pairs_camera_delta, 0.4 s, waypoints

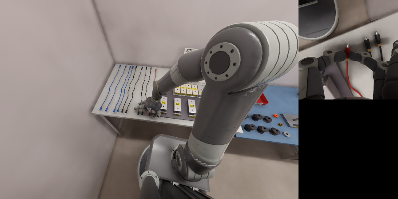R 3 108 765, -21 62 75, -85 -50 18, 5, tips 0 -17 158, 30 111 168, 0 11 160, -30 111 168. Base. Head 13 57. Camera 1547, 0 -54 -84

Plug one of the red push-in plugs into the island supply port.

position x=+0 y=-1 z=-2 rotation rx=-0.1 ry=+0.0 rz=+0.0 grip=-5 thumb thumb_x=+0 thumb_y=+8 thumb_z=-5 index index_x=+0 index_y=-10 index_z=+6 middle middle_x=+0 middle_y=-13 middle_z=-7 ring ring_x=+0 ring_y=-10 ring_z=+6 | base forward=+0 left=+0 turn_left=+0.0
